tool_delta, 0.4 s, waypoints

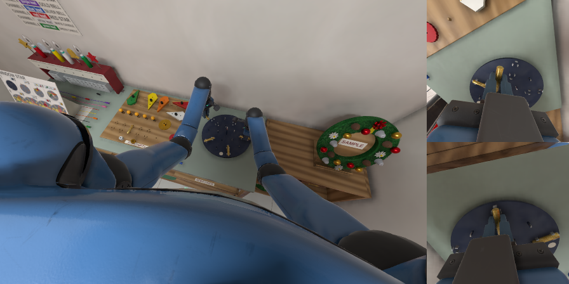R 200 816 447, 0 100 -1, -26 -1 -97, 12. L -48 721 548, 0 100 0, 79 0 62, 12. Base. Camera 851, 0 89 45, 100 0 0

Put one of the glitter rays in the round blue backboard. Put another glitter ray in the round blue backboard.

R500499506500500500488 L500500500500500500488 B500500500
